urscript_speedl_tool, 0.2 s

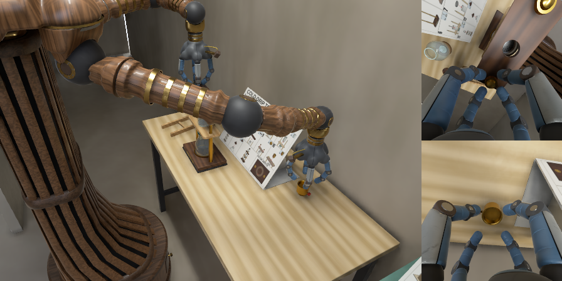R 384 833 920, 0 100 1, 22 -1 97, 68, tips 0 -44 179, 44 0 179, 0 43 179, -43 0 179. L -60 563 1240, 0 100 0, 15 0 -99, 37, tips 0 28 178, 28 0 179, 0 -28 178, -28 0 179. Base. Camera 1642, 0 58 82, 100 0 0

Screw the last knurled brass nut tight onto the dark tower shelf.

speedl(in_tool([0.000, 0.000, 0.000, 0.00, 0.00, 0.00]), a=5) # right
rq_move(167) # right
set_thumb([0.000, 0.000, 0.000]) # right
set_index([0.000, 0.000, 0.000]) # right
set_middle([0.000, 0.000, 0.000]) # right
set_ring([0.000, 0.000, 0.000]) # right
speedl(in_tool([0.004, -0.002, 0.004, 0.00, 0.00, 0.00]), a=5) # left
rq_move(214) # left
set_thumb([0.000, -0.017, 0.000]) # left
set_index([-0.022, 0.000, -0.001]) # left
set_middle([0.000, 0.014, 0.000]) # left
set_ring([0.022, 0.000, -0.001]) # left
set_base([0.000, 0.000, 0.00])
